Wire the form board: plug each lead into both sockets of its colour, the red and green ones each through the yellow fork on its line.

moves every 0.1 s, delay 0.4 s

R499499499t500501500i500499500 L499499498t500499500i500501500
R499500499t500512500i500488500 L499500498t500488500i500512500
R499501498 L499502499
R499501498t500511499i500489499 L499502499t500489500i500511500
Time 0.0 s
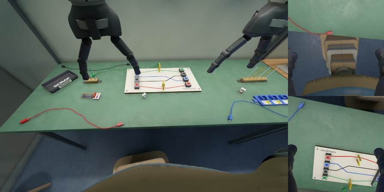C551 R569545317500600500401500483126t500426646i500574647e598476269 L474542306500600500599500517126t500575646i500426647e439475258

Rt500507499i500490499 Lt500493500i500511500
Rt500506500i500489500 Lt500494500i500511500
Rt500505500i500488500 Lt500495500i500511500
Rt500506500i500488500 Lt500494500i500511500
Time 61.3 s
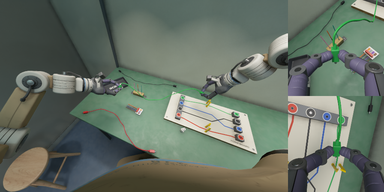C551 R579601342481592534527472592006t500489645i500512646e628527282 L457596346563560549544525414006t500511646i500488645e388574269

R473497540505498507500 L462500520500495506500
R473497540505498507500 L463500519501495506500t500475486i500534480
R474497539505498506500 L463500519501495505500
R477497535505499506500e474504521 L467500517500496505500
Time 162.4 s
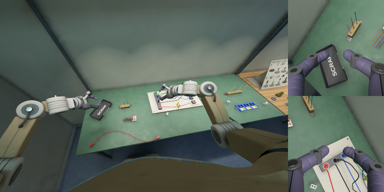C551 R526632357453574548530463588023t500480646i500520647e583599277 L419632340524576560567532433023t500520646i500480647e387590246

R499524466498491485500 L490524469489501511500
R498524465498491485500 L489524469489501511500
R498523466498491485500 L490524468490501511500
R498524466498491485500 L490524468490500511500
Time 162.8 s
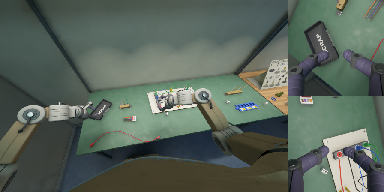C551 R525642343464584541511460591023t500480646i500520647e583600274 L415642328513586549562531428023t500520646i500480647e386590244

R498525465499490485500 L490524468489500511500
R499525465499490485500 L490524469489501511500
R499525465498491484500 L490525469489501511500
R499525467498491484500 L490525470489500511500
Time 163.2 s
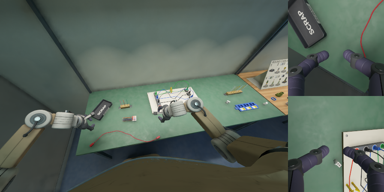C551 R524655327481592534486463592023t500480646i500520647e581603269 L409655312496594533555530422023t500520646i500480647e386592242

R498525469497491485500 L491525472488500510500
R498526474496492485500 L493525477487501509500
R497525480495494485500 L494524482486501507500
R498523488494496485500 L497523490485501504500
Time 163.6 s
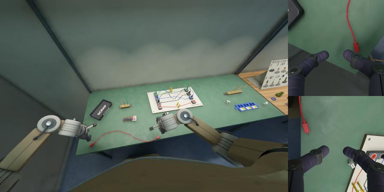C551 R524666312499595530465471589023t500480646i500520647e580604268 L403666299480597517550525417023t500520646i500480647e388594241

R498521495492498486500 L500521497485501502500
R498516499493499490500 L501516500488501501500
R499510499496500494500 L501509501492501501500
R501504498498500497500 L501503500496500500500
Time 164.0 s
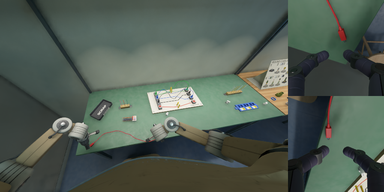C551 R524677303516595525452485587023t500480646i500520647e574604270 L400677291471596500547514413023t500520646i500480647e393595244

hold
R501499499500500500500 L501498498
hold
hold
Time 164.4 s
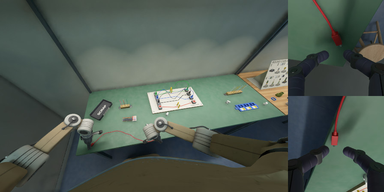C551 R523683302529594517450499587023t500480646i500520647e561603273 L400683291470594485546500411023t500520646i500480647e400594254

hold
hold
R502500499 L501500499500497500500
R502502499500501500500 L502502500500493500500
R502504500 L503503501500490501500
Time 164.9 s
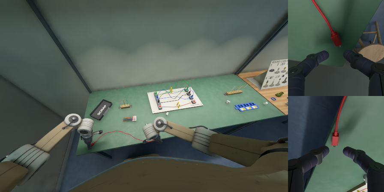C551 R523683303530594517450500587023t500480646i500520647e560603273 L400683291470594484546500411023t500520646i500480647e401594255

R501505500500501500500 L504504502500487501500
R502505499500502500500 L504504502500485500500
R501506499 L504505501500485500500
R502507499500501500500 L503507501501488500500
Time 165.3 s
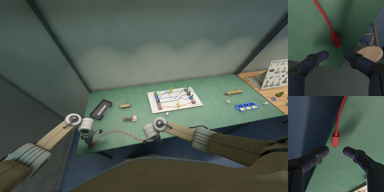C551 R524685303530594517451500587023t500480646i500520647e560602274 L401685291471594481554500416023t500520646i500480647e403594257

R502508499500501500500 L503508500501491500500
R502510499 L501509498
R502510500 L500509498
R502506500 L499505498
